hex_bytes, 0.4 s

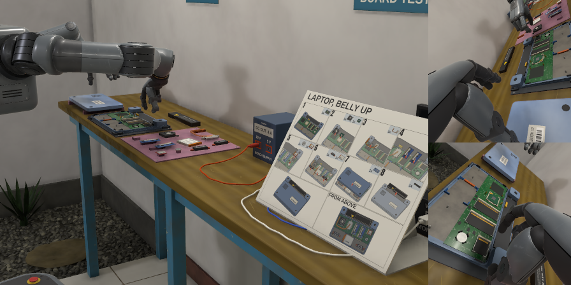R -228 423 1903, 0 100 -1, -39 0 92, 34, tips 17 12 111, 27 81 113, 6 43 75, -13 40 66. L -469 366 2240, 24 96 -11, -87 26 42, 96, tips 17 13 122, 29 -106 123, 6 -107 125, -18 -107 121. Base. Camera 490, 0 27 96, 100 0 0

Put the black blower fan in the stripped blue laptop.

6F43D784C8117FB79FA65800800800800800800800800800800800800800800800800800800000800800800800800800800800800800800800800800800
